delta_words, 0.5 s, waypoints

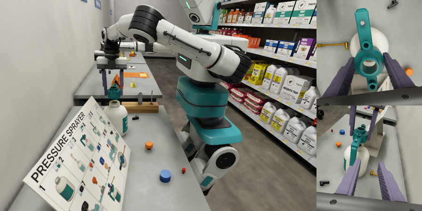R -289 261 1021, 20 42 -89, -97 -7 -25, 38. L -196 312 818, 1 100 0, 99 -1 16, 61. Base. Camera 536, 3 41 91, 100 -6 0

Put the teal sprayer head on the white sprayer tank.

R right 0 tipaway 0 L right 1 down 34 tipaway 0 close 10 B500500500
